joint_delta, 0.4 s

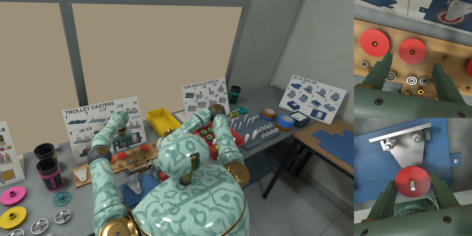R joints 130 27 -113 129 123 -81 119, 391 -91 63, 1 0 -100, -2 -100 0, 53. L joints 114 -3 -108 40 142 -103 73, 656 26 76, -2 0 -100, -1 -100 0, 63. Torso joints 189. Base. Camera -184 315 926, 64 -50 -58, -55 -83 10

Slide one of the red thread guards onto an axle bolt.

R496504497501494501498490 B500500500
